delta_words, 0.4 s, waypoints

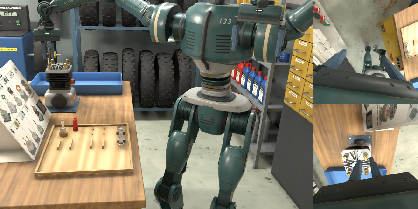R -488 354 1497, 0 100 0, -96 0 -30, 24. L 284 177 914, 0 100 0, -86 0 51, 110. Base. Camera 617, 1 36 93, 100 -3 0

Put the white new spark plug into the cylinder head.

R left 2 up 6 near 2 tipaway 0 L right 0 B500500500
